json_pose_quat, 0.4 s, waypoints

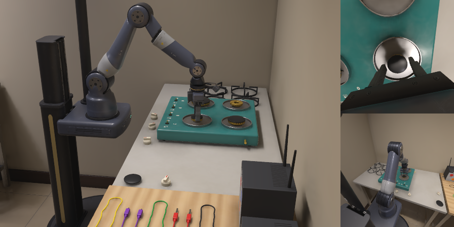R 518 -17 934, 0 0 -100, 18 -98 0, 64. Base. Camera 650 -1717 1650, -14 91 -38, 99 15 0
{"arm": {"position": [0.518, -0.017, 0.934], "rotation": [0.001, 0.996, 0.089, 0.000], "gripper": 0.064}, "base": [0.000, 0.000, 0.000]}

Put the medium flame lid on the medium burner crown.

{"arm": {"position": [0.502, -0.051, 0.960], "rotation": [0.001, 0.997, 0.083, 0.000]}}
